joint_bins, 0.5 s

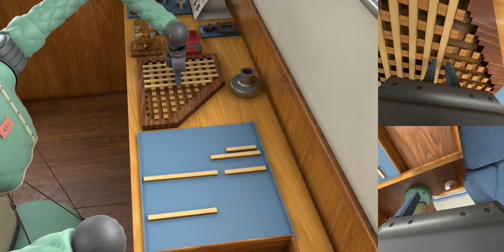R joints 7 105 7 111 109 -97 22, 568 -609 1074, 0 0 -100, 0 -100 0, 110. L joints 112 60 -112 115 99 -82 59, 692 324 890, 0 -1 -100, 12 -99 0, 23. Torso joints 511. Base. Camera 706 -942 1871, 2 71 -70, 100 -2 0

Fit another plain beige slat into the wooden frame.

128 128 128 128 128 128 128 255 130 95 132 129 138 133 158 53 128 128 128 128
